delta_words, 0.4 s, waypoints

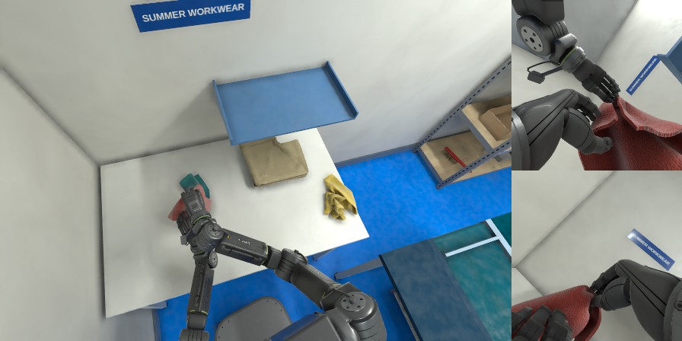R -199 898 362, -32 74 59, -36 -67 65, 3, tips 8 34 105, 18 48 107, 3 51 108, -11 40 102, -23 42 92. L -203 961 317, -51 -12 85, -6 99 10, 37, tips 13 -13 105, 18 -62 105, 3 -64 105, -10 -64 102, -23 -63 92. Base. Camera 1214, 5 88 47, 100 -6 0

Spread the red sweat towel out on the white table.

R right 0 close 3t506522491i499488495m501490495r500500500l500500500 L up 7 tipnear 1 close 14t500493500i500508500m500508500r500508500l500508500 B500500500
